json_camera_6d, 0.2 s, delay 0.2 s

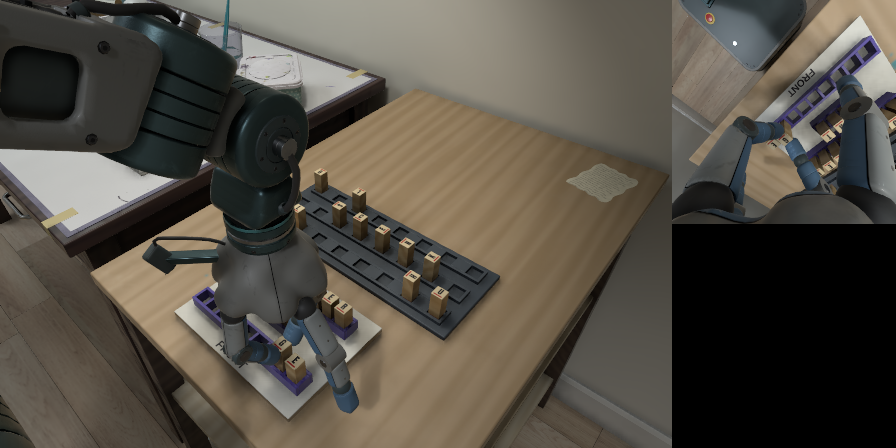R -60 129 522, 2 76 65, 68 -49 55, 11, tips 0 -14 157, 97 0 156, 0 16 157, -97 0 156. Base. Camera 499, -3 -76 -65
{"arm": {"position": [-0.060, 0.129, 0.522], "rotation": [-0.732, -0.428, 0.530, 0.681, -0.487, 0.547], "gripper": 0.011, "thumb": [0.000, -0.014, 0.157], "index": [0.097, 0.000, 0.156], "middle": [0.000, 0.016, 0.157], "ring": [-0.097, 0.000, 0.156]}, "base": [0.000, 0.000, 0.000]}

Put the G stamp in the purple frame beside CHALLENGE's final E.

{"arm": {"position": [-0.060, 0.136, 0.528], "rotation": [-0.732, -0.428, 0.530, 0.681, -0.487, 0.547], "gripper": 0.000, "thumb": [0.000, -0.006, 0.153], "index": [0.097, 0.000, 0.156], "middle": [0.000, 0.002, 0.149], "ring": [-0.097, 0.000, 0.156]}, "base": [0.000, 0.000, 0.000]}
